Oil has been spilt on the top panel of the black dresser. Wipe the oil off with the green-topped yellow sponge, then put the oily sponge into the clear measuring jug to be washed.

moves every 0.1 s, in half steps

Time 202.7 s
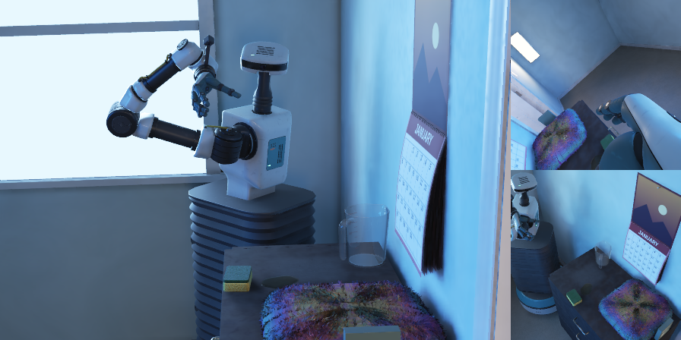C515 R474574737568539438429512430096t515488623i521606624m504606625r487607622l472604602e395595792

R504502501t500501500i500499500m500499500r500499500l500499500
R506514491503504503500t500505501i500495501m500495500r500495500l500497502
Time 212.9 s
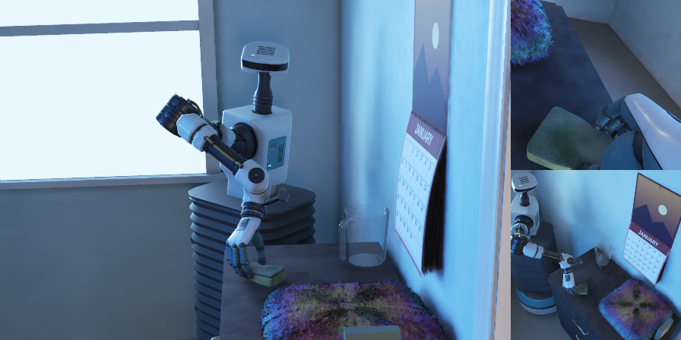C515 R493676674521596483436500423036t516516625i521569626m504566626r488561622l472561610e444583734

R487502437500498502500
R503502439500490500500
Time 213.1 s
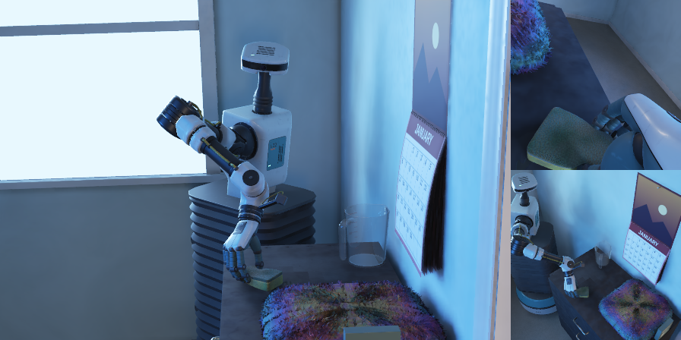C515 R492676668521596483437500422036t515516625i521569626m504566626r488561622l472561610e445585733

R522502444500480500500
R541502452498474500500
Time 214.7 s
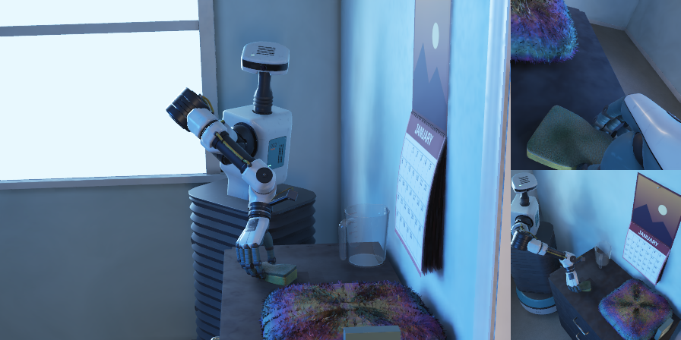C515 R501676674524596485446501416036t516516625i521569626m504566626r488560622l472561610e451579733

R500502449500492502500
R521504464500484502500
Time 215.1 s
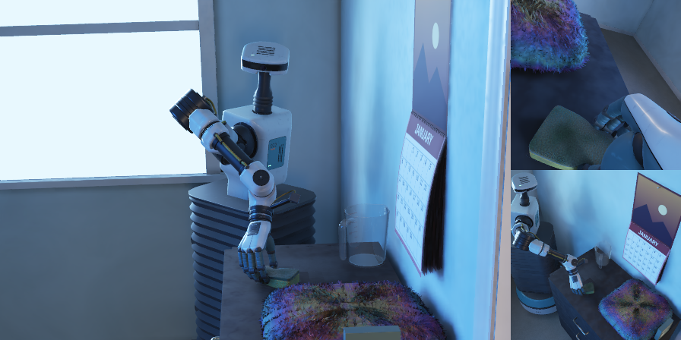C515 R504676669524596488453500412036t515517625i521569626m504566626r488560622l472561610e454580732

R515502514
R506502508500498500500
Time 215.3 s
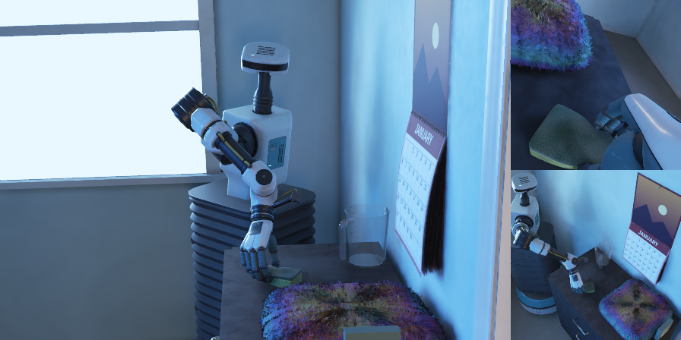C515 R505676670524596487454500411036t515517625i521569626m504566626r488560622l472561610e455579732

hold
hold
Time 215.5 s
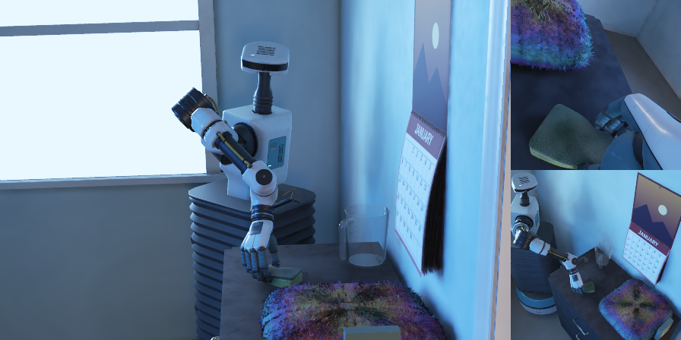C515 R505676670524596488454500411036t515517625i521569626m504566626r488560622l472561610e455579732

R505490505505508497500
R510476509510518494500
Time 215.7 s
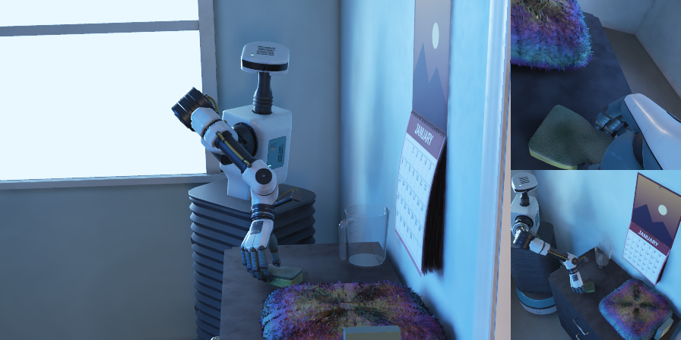C515 R505675671525596489451503413036t515517625i521569626m504566626r488560622l472561610e455579732

R518460513516530492500
R520454517521536489500
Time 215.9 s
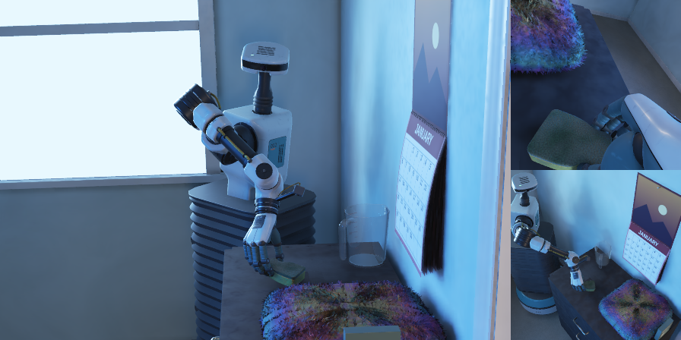C515 R507671672527596492442510419036t515517625i521569626m504566626r488560622l472561610e457577733

R522450518524540487500
R522452520526540486500
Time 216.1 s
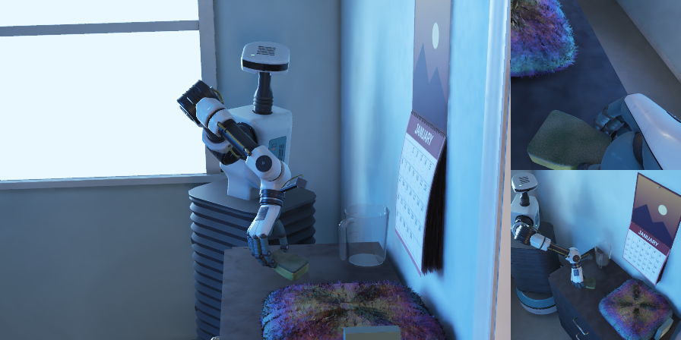C515 R510666674530595496432519429036t515517625i521569626m504566626r488560622l472561610e459574735

R524454520526542486500
R525456523528542486500
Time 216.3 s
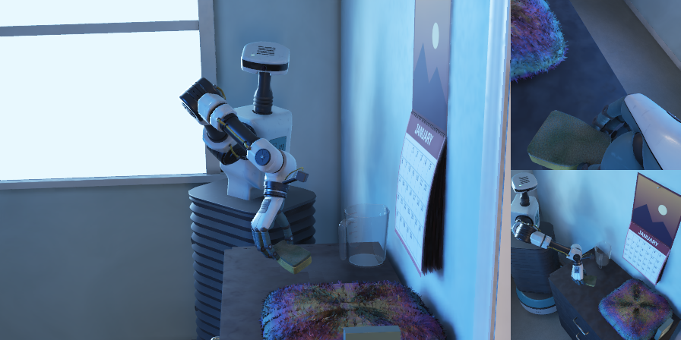C515 R512661676534594500423528442036t515517625i521569626m504566626r488560622l472561610e460573735

R525458523528544486500
R526460521526542486500
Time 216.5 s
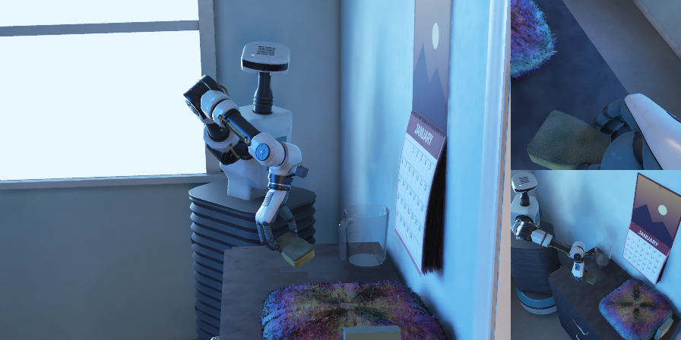C515 R515657678539592503417537458036t515517625i521569626m504566626r488560622l472561610e463571736

R526462521526542486500
R525462523528542486500
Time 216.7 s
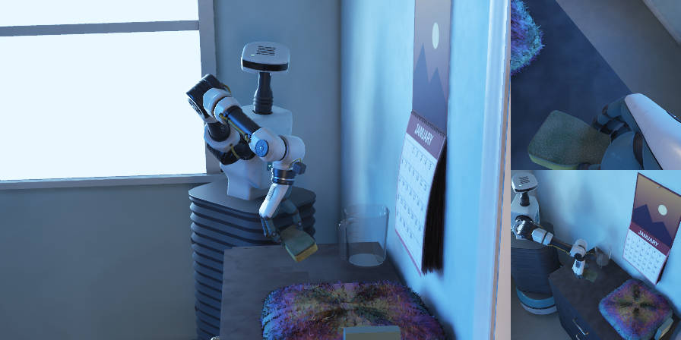C515 R518653680544590506414544474036t515517625i521569626m504566626r488560622l472561610e465571736

R525462523528542486500
R525462523528542486500
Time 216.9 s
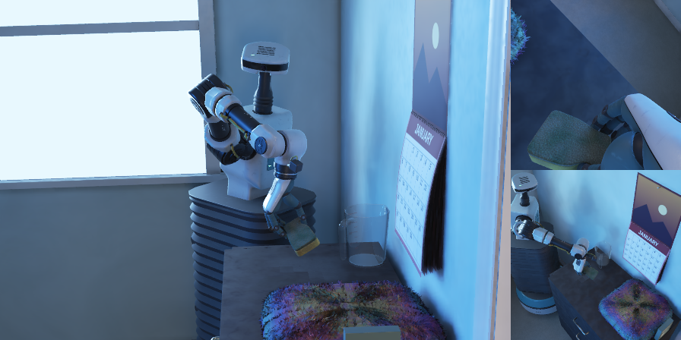C515 R521649682549587507413549491036t515517625i521569626m504566626r488560622l472561610e466571736

R527462523528542486500
R527462523526542488500
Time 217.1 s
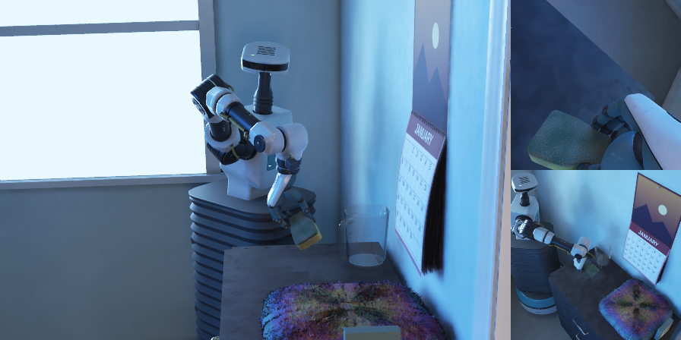C515 R524645684554584508416553509036t515517625i521569626m504566626r488560622l472561610e468571736

R528464521526542488500
R528464521528542488500
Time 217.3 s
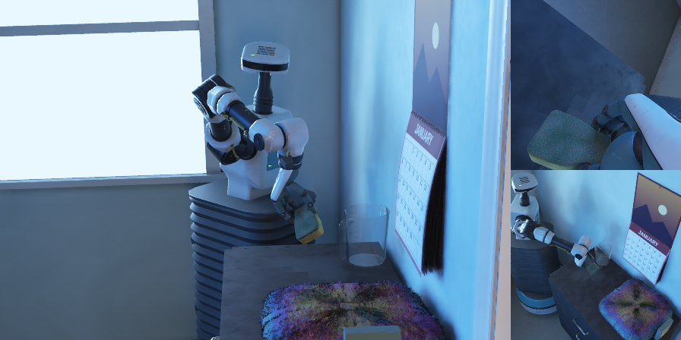C515 R527641686558581507421555526036t515517625i521569626m504566626r488560622l472561610e469571736

R530464522528542486500
R530464522528542486500
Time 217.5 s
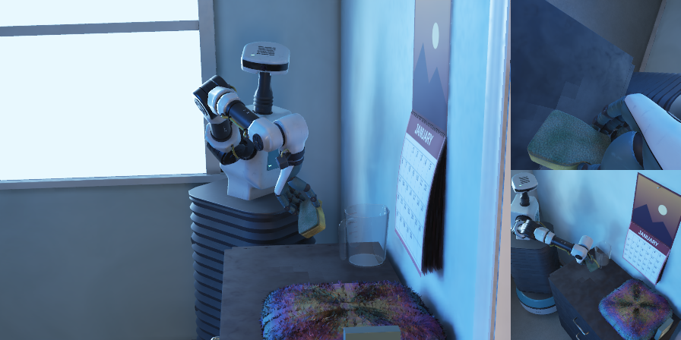C515 R530637688563578506428555543036t515517625i521569626m504566626r488560622l472561610e469572735

R532464522528540488500
R532464520530540489500
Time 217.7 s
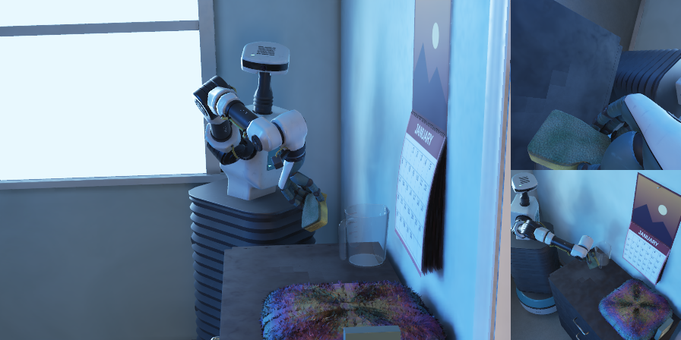C515 R533633689566575504437552558036t515517625i521569626m504566626r488560622l472561610e469572735

R536464521530542489500
R536468521530542489500
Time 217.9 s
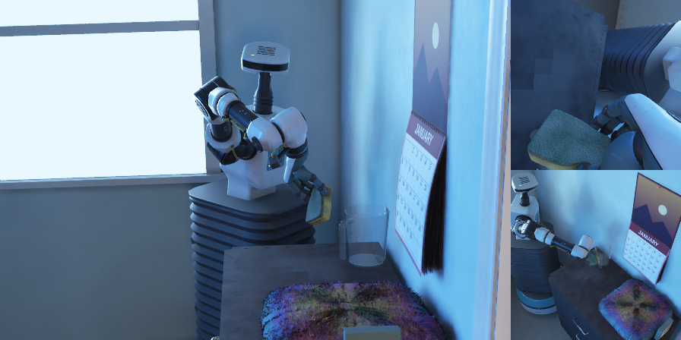C515 R536630691569573503446549568036t515517625i521569626m504566626r488560622l472561610e470572735

R536468521530542489500
R536468519530540489500
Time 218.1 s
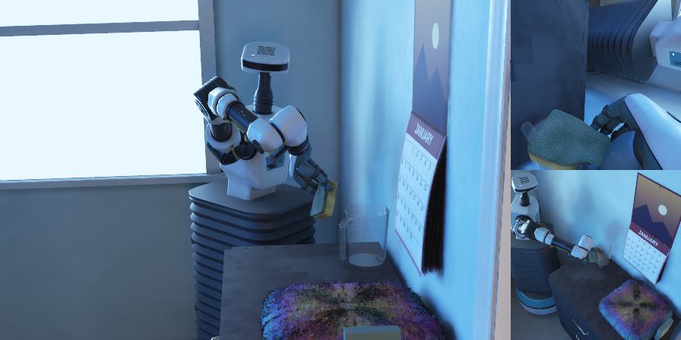C515 R541626693572570499462541583036t515517625i521569626m504566626r488560622l472561610e470572735

R540470520530540489500
R543472519529540491500
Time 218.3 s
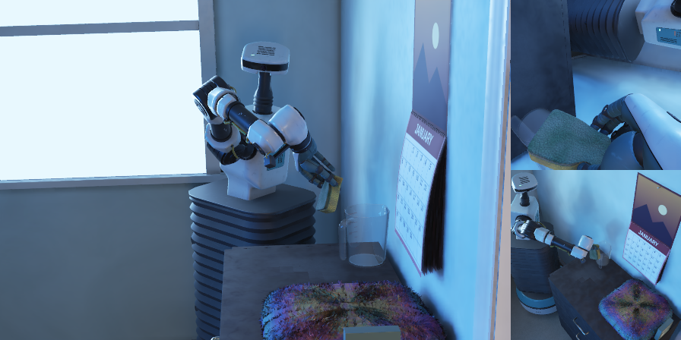C515 R545623694574567496475533591036t515517625i521569626m504566626r488560622l472561610e469572735

R543476519529542491500
R545480517530542489500
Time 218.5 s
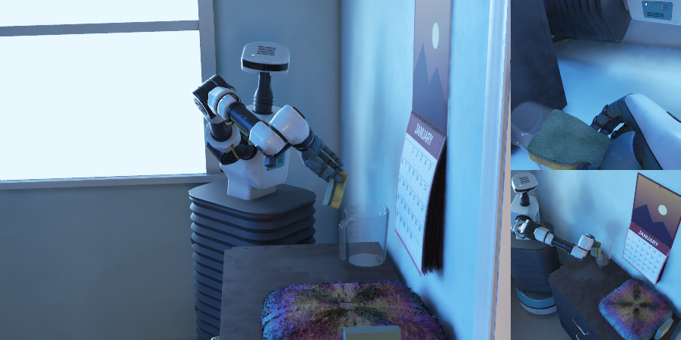C515 R549621696575566492490524597036t515517625i521569626m504566626r488560622l472561610e469571735

R548486516530542489500
R548490514530540489500
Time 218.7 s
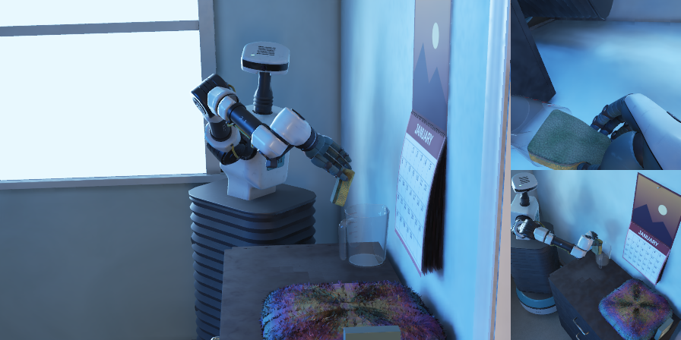C515 R554619697575564488505513599036t515517625i521569626m504566626r488560622l472561610e468571736

R550496514530540489500
R550500516530540489500
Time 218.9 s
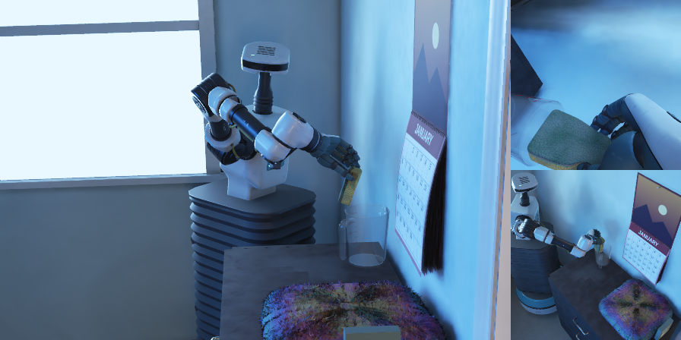C515 R559619698576563484519502598036t515517625i521569626m504566626r488560622l472561610e468570736

R550504516527540490500
R548506514527538490500
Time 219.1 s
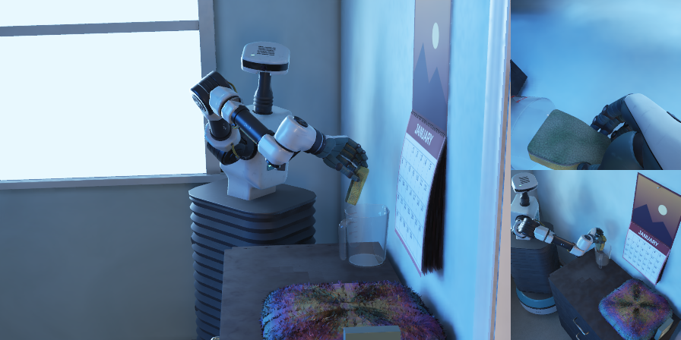C515 R564619699575563480532492594036t515517625i521569626m504566626r488560622l472561610e468569737

R542508512523532491500
R534508511518526492500
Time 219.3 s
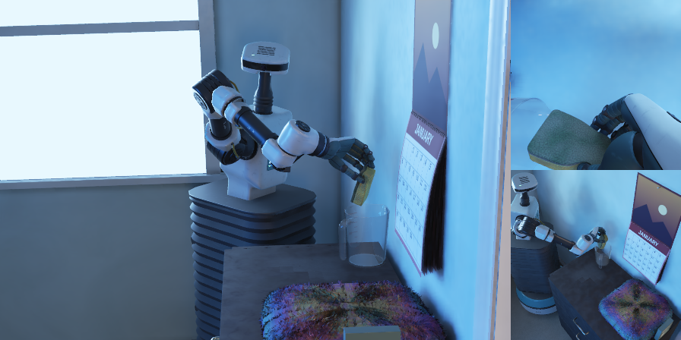C515 R569620699574563477542484589036t515517625i521569626m504566626r488560622l472561610e469568738

R527508509514520495500
R517508506511516497500
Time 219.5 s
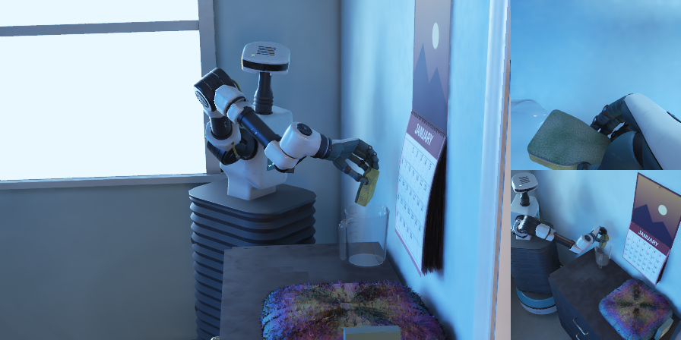C515 R571621700574563475547479586036t515517625i521569626m504566626r488560622l472561610e470567739

hold
hold
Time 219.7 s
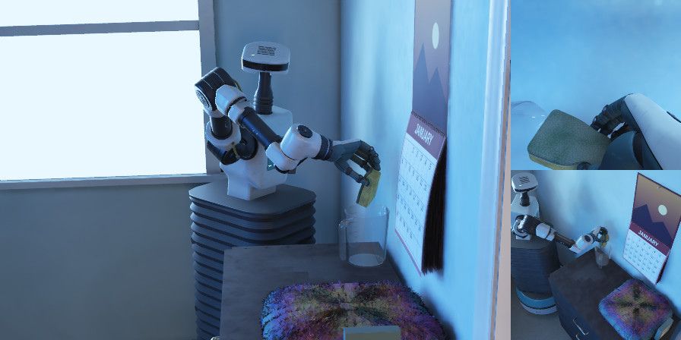C515 R572621700573563474549477584036t515517625i521569626m504566626r488560622l472561610e470567739

hold
R501500504
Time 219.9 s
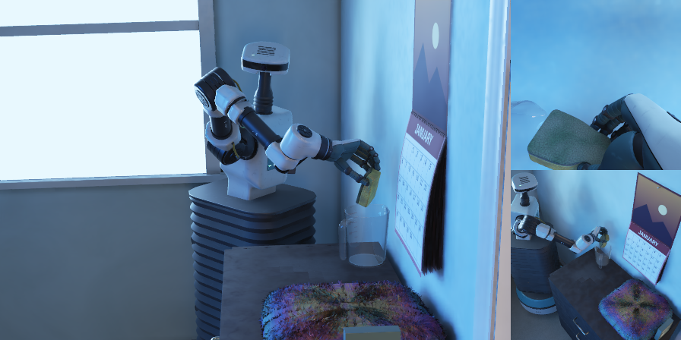C515 R571621700573563474549477584036t515517625i521569626m504566626r488560622l472561610e470567739

hold
R501514504t500508499i500497499m500498499r500500499l500501500
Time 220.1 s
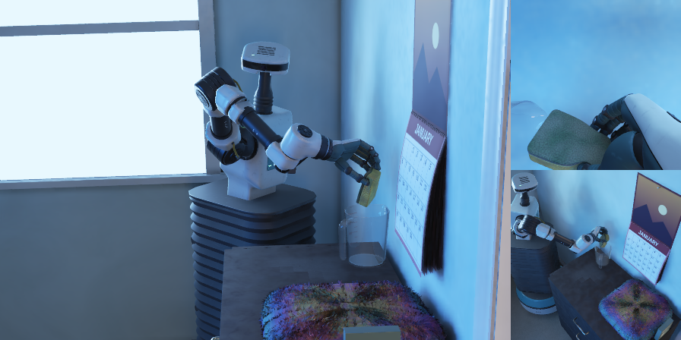C515 R572621700573563474549477584036t515517625i521569626m504566626r488560622l472561610e470566739

R499538504t500504499i500501499m500504499r500507500l500508500
R499558504t500501499i500506499m500509499r500512500l501512500
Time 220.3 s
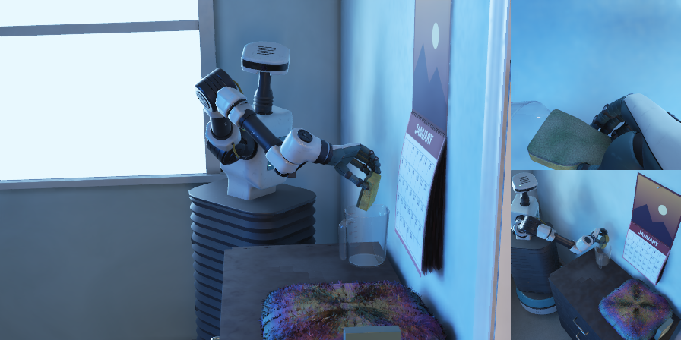C515 R572625700573563474549477584041t515515625i521572626m504570626r488565622l472566610e471567739

R499566504t500500499i500507499m500509499r500515500l500515500
R499566504i499505500m500507499r500512499l500511500
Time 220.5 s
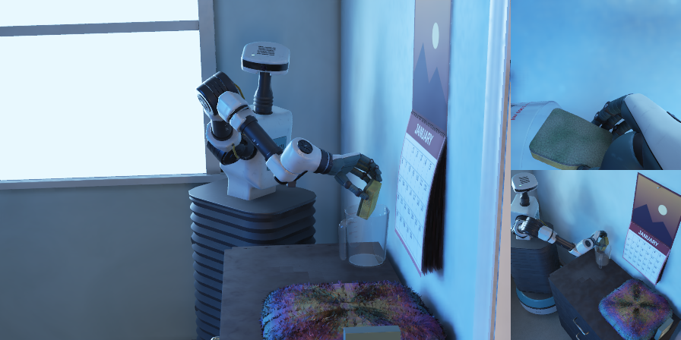C515 R572632700574563474549477584050t515513624i521578625m504578626r487575622l472575610e472569737

R499566506t500503500i499502500r500509499l500507499
R499558504t500504500m500501499r500503500
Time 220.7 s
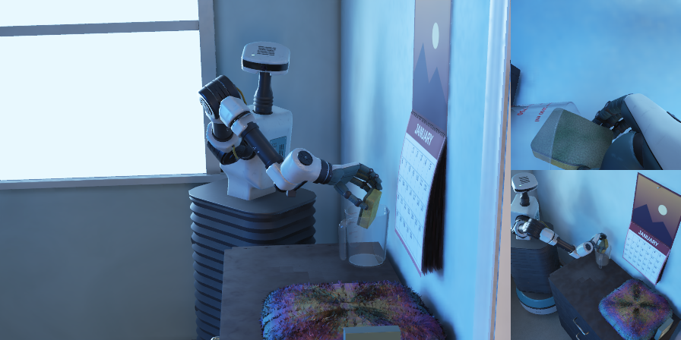C515 R571637700574563474549477584052t515513624i521580626m504580625r487579621l472579610e473572735

R499544504t500505500r500499500
R499530504t499494500i500510499m500510499r500508500l500510500
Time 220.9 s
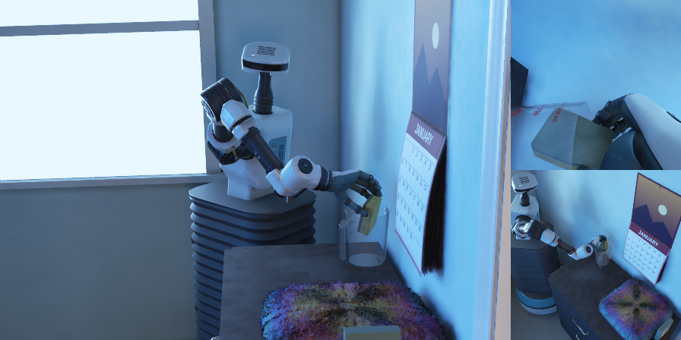C515 R571643700574563474549477584053t515513624i521581626m504581625r487579622l473580609e474573734

R501514504t499492500i500511499m500511499
R501506502t500492499i500510499m500510499
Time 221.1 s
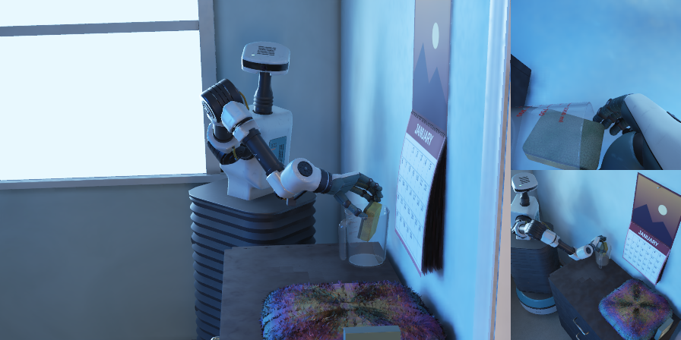C515 R571644700574563474549477584068t514507624i521590625m504590624r487587621l472589609e474574734

Rt500496500i500502500m500502500l500502500
Rt501499500i500498501m500497501
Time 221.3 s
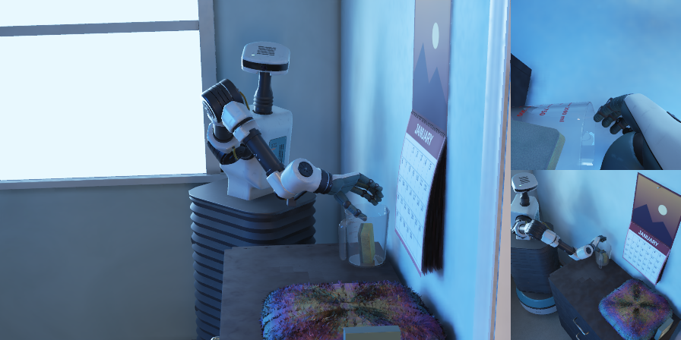C515 R571644700574563474549477584072t515504624i521591625m504592624r487588621l472590609e475574733

R499500504i500497501
Rt500501500
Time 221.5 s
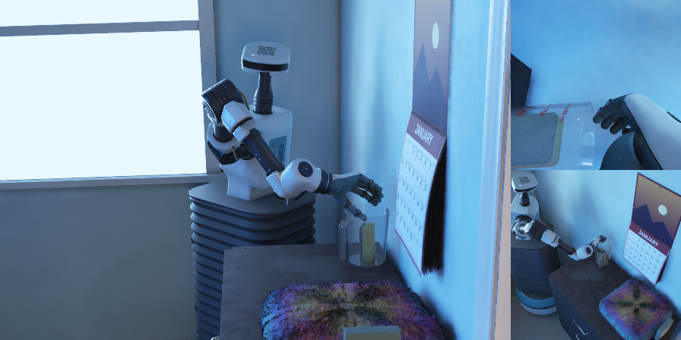C515 R571644700573563474549477584069t515505624i521589626m504589625r487588621l473589609e475574733

Rt500501500
hold
